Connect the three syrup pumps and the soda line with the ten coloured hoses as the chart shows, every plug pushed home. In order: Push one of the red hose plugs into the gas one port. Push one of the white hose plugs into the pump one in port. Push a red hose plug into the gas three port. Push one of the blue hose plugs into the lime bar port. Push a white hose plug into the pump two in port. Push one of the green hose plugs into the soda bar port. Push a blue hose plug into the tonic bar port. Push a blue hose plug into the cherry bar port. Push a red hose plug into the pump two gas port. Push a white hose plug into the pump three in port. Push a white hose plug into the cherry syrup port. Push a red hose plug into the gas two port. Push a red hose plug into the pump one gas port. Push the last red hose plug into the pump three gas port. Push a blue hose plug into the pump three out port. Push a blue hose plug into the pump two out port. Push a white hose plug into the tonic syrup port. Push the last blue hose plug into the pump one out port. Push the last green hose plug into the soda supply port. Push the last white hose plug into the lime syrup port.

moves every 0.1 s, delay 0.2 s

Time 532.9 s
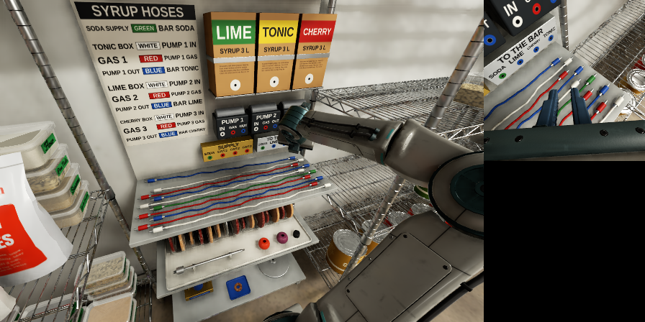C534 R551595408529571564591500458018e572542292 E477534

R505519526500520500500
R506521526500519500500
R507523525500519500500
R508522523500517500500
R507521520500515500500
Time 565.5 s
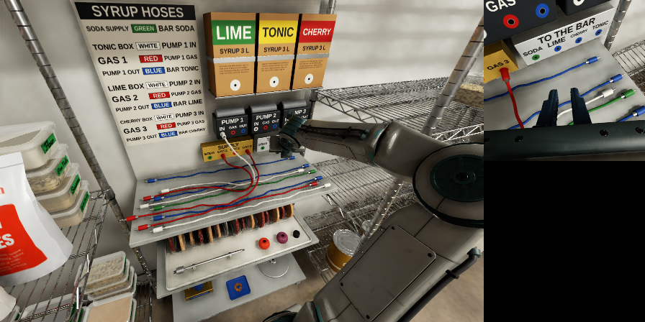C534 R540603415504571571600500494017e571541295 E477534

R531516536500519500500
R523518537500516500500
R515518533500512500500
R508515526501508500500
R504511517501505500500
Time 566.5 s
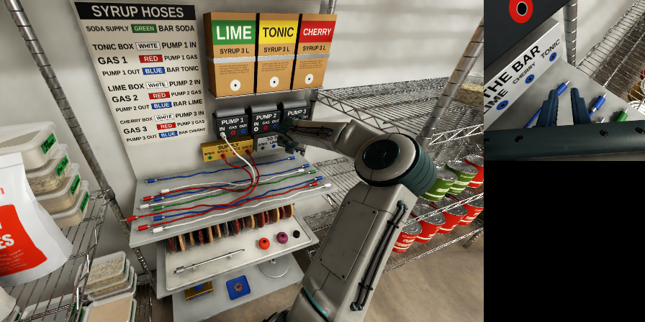C534 R558615438531571563590500456017e567551320 E477534

R500507505501502501517
R500515510502505503500
R500522514502507505500
R500523515503508506500
R501524515503506505500
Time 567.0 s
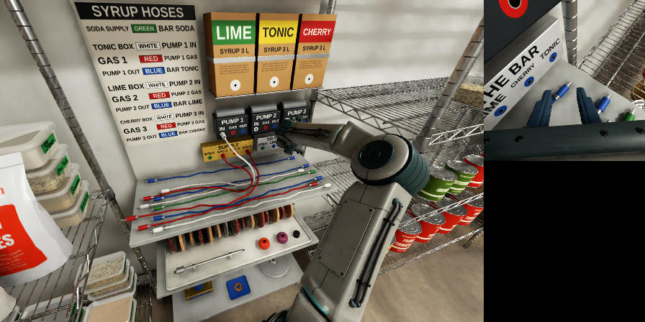C534 R558618441532571563588503452034e567553322 E477534

R503525514502505503500
R504520510
R504513507501501500500
R503508504
R502505503
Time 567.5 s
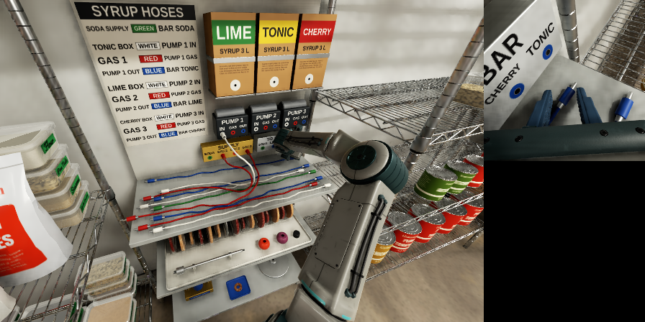C534 R559629447534571562583510445034e567560330 E477534

hold
hold
hold
R500500500500500500465
hold
hold
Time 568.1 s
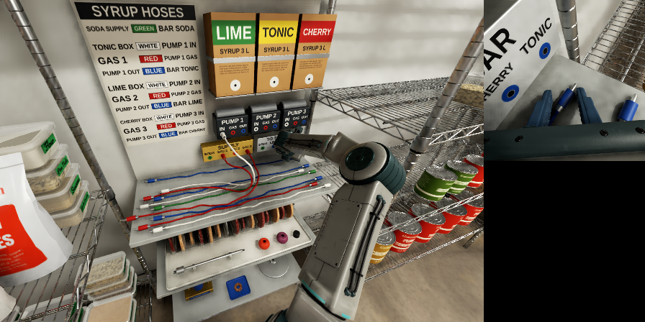C534 R559631448533570563583510445034e567562332 E477534

R500501500
hold
hold
R502489493
R504477486500499500500
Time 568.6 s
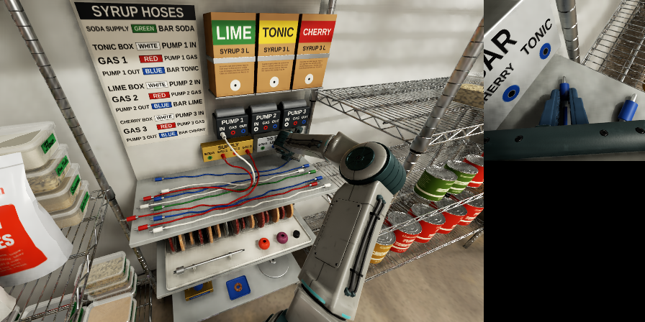C534 R559631448534570563583510445013e567562332 E477534

R502465478499494499500
R498463475498488498500
R494467475498484497500
R491473478498482496500
R489481482498481496500
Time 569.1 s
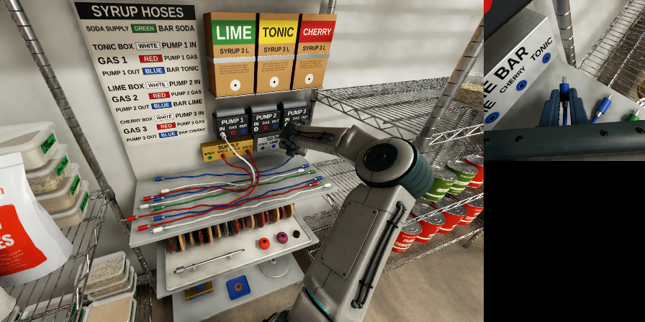C534 R560618439528570565588508454013e569554322 E477534

R488484484499480496500
R487489486499480497500
R486494489499480497500
R485500493499480498500
R484504495500480499500
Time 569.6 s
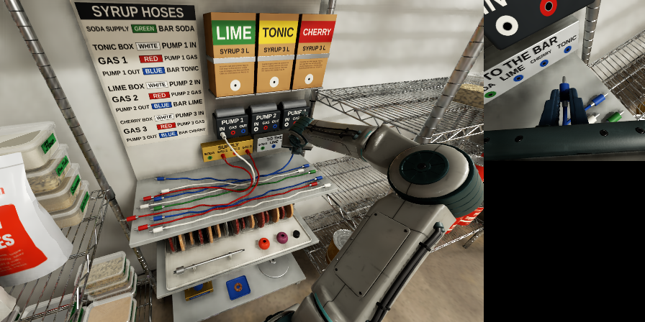C534 R554609431510571570599501485013e575550308 E477534

R483508498500480500500
R483511499500480500500
R484513501500482500500
R487512501500485500500
R489509501500489500500
